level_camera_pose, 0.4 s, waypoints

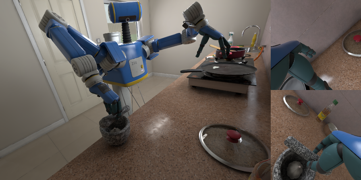R -116 283 400, -2 100 1, 76 2 -65, 12, tips 15 28 124, 17 65 125, 6 44 63. L 355 133 613, 0 100 0, -77 0 64, 96, tips 15 12 123, 21 -106 124, 4 -106 125. Camera 429, -5 41 91, 99 11 0
R471571350498600501576502435012t500500500i500500500m500500500 L589533403500600500423500564096t500500500i500500500m500500500

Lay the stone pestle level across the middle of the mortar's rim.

R467570353500600500576500435000t503527490i503473489
